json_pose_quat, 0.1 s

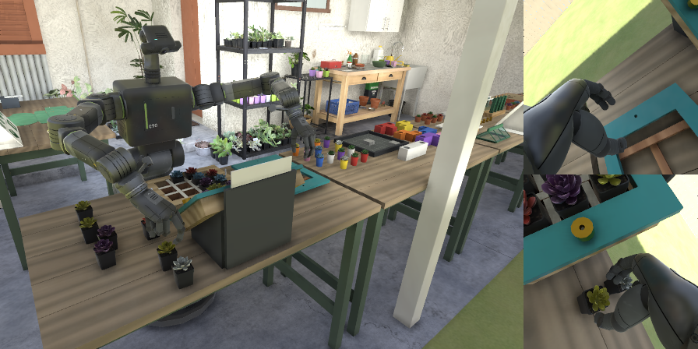R 699 -252 101, 0 0 -100, 79 61 0, 58, tips 15 10 124, 24 83 126, 6 83 125, -10 40 66, -21 39 60. L 550 379 163, 0 0 -100, -100 0 0, 57, tips 15 -11 124, 23 -83 125, 6 -82 125, -10 -40 66, -21 -39 60. Base. Camera 1442 -512 627, -72 56 -41, 61 80 3
{"right": {"position": [0.699, -0.252, 0.101], "rotation": [0.002, 0.441, 0.897, 0.000], "gripper": 0.058, "thumb": [0.015, 0.010, 0.124], "index": [0.024, 0.083, 0.126], "middle": [0.006, 0.083, 0.125], "ring": [-0.010, 0.040, 0.066], "little": [-0.021, 0.039, 0.060]}, "left": {"position": [0.550, 0.379, 0.163], "rotation": [0.000, -0.708, 0.706, -0.002], "gripper": 0.057, "thumb": [0.015, -0.011, 0.124], "index": [0.023, -0.083, 0.125], "middle": [0.006, -0.082, 0.125], "ring": [-0.010, -0.040, 0.066], "little": [-0.021, -0.039, 0.060]}, "base": [0.000, 0.000, 0.000]}

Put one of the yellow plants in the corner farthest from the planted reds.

{"right": {"position": [0.700, -0.252, 0.077], "rotation": [0.003, 0.436, 0.900, 0.001], "gripper": 0.064, "thumb": [0.015, 0.007, 0.124], "index": [0.024, 0.086, 0.126], "middle": [0.006, 0.086, 0.125], "little": [-0.022, 0.040, 0.059]}, "left": {"middle": [0.006, -0.083, 0.125], "ring": [-0.010, -0.040, 0.065]}}
